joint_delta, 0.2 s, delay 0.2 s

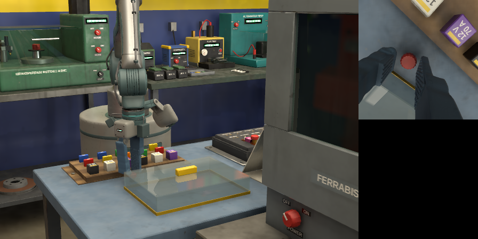R joints 22 29 124 0 27 -48, 437 -160 33, 0 0 -100, -44 90 1, 33. Torso joints 222. Base. Camera 1659 -702 499, -85 48 -24, 49 87 0

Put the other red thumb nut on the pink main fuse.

R501522499500478498500 B500500500
